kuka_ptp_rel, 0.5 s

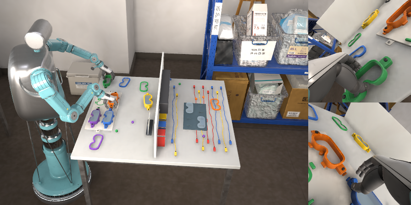R joints 22 1 -46 92 -16 -81 55, 454 -18 51, 0 2 -100, 99 -13 0, 30, tips 15 24 124, 21 69 126, 4 69 125. L joints 48 57 -72 70 85 -26 -16, 516 399 26, 0 0 -100, -93 36 0, 41, tips 15 -18 124, 21 -74 125, 4 -74 125. Torso joints 387. Base. Camera 195 -1877 1483, 24 76 -60, 95 -30 1

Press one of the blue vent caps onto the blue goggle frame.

R: PTP_REL {A1 4.01, A2 -1.35, A3 3.01, A4 -5.99, A5 4.77, A6 -0.07, A7 -3.38}
R: GRIP(30.4)
L: PTP_REL {A1 -0.01, A2 0.07, A3 -0.02, A4 0.12, A5 -0.08, A6 0.03, A7 0.11}
L: GRIP(26.1)
